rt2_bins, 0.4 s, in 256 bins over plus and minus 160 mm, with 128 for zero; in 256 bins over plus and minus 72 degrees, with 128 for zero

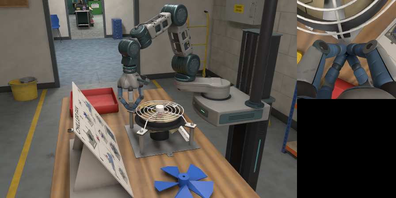R 534 91 118, 0 0 -100, 99 -17 0, 7, tips 0 -13 158, 13 0 158, 0 13 158, -13 0 158. Base. Camera 723 1159 597, -23 -90 -38, -97 25 -1

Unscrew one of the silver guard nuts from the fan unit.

0 128 128 128 128 128 219 255 128 129 128 127 128 128 128 128 128 129 128 127 128 128 128
